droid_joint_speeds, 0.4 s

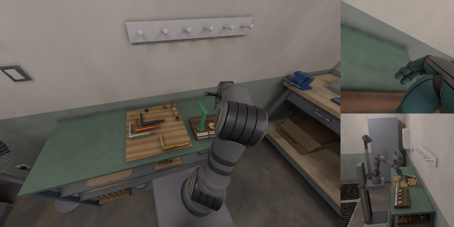R joints 36 12 0 104 -13 29 18, 454 -288 197, -1 -1 -100, 71 -70 0, 67, tips 13 -1 105, 18 79 105, 3 79 105. Torso joints 577. Base. Camera 16 138 688, 65 -18 -73, -26 -97 0

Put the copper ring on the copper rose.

[-0.28, 0.09, 0.18, -0.30, -0.06, 0.21, 0.03, 0.16, 0.000, 0.000, 0.000, 0.000, 0.000, 0.000, 0.000, 0.000, 0.000, 0.000, 0.000, 0.000, 0.000]
